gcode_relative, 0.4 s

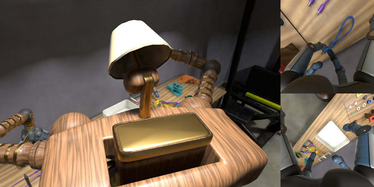R 569 -151 526, 0 0 -100, 88 47 0, 163, tips 0 -148 155, 79 1 179, 0 35 132, -80 0 179. L 627 566 107, 1 1 -100, -56 83 0, 163, tips 0 149 155, 15 0 178, 0 -34 132, -13 1 177. Base. Camera -434 177 1170, 80 -26 -54, -28 -96 5

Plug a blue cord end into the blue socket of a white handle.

T1 G91 G1 X0.0 Y0.0 Z0.0 A0.0 B0.0 C0.0 S162.7
T2 G91 G1 X-1.4 Y5.7 Z75.6 A-0.1 B-0.1 C0.8 S163.2
